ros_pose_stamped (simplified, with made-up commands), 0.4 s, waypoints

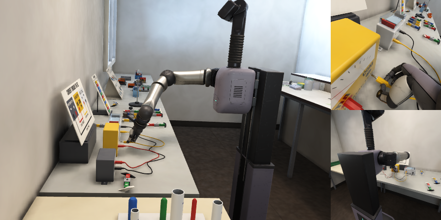R 545 -45 36, 43 29 -86, -3 -94 -34, 2, tips 15 28 90, 16 47 91, 6 37 53, -8 29 55. Base. Camera 521 1433 568, -10 -97 -23, -99 9 6
pose: {position: {x: 0.5452, y: -0.0453, z: 0.0356}, orientation: {x: -0.962, y: 0.052, z: -0.213, w: 0.164}}
gripper: {position: 0.0020}
thumb: {thumb_x: 0.0151, thumb_y: 0.0277, thumb_z: 0.0895}
index: {index_x: 0.0155, index_y: 0.0473, index_z: 0.0909}
middle: {middle_x: 0.0055, middle_y: 0.0375, middle_z: 0.0531}
ring: {ring_x: -0.0080, ring_y: 0.0291, ring_z: 0.0553}
base: {forward: 0.0000, left: 0.0000, turn_left: 0.000}

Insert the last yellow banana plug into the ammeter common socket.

pose: {position: {x: 0.5576, y: -0.0448, z: 0.0356}, orientation: {x: -0.962, y: 0.052, z: -0.213, w: 0.164}}
gripper: {position: 0.0001}
thumb: {thumb_x: 0.0159, thumb_y: 0.0344, thumb_z: 0.0869}
index: {index_x: 0.0170, index_y: 0.0407, index_z: 0.0880}
middle: {middle_x: 0.0055, middle_y: 0.0375, middle_z: 0.0530}
ring: {ring_x: -0.0080, ring_y: 0.0291, ring_z: 0.0554}
base: {forward: -0.0001, left: 0.0002, turn_left: 0.000}
